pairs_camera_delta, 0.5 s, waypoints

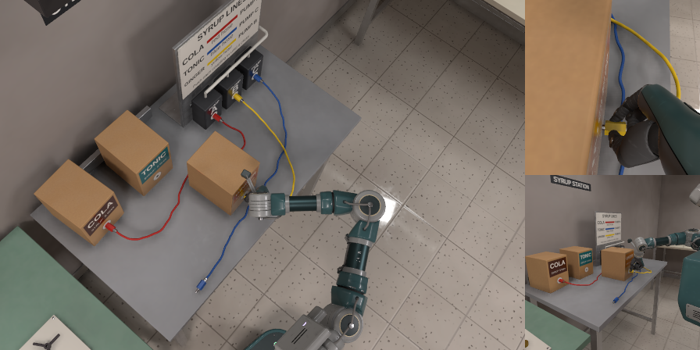R -58 80 1714, -60 21 77, 68 -37 63, 0, tips 10 48 118, 14 70 125, 6 45 62, -10 43 56, -22 42 51. Base. Camera 1665, 9 -40 -91

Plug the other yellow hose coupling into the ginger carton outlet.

position x=-12 y=-1 z=-5 rotation rx=+0.5 ry=-0.8 rz=-0.2 thumb thumb_x=+10 thumb_y=+24 thumb_z=-14 index index_x=+13 index_y=-56 index_z=-35 middle middle_x=+0 middle_y=+0 middle_z=+0 ring ring_x=+0 ring_y=+0 ring_z=+0 little little_x=+1 little_y=+0 little_z=+0 | base forward=+0 left=+0 turn_left=+0.0
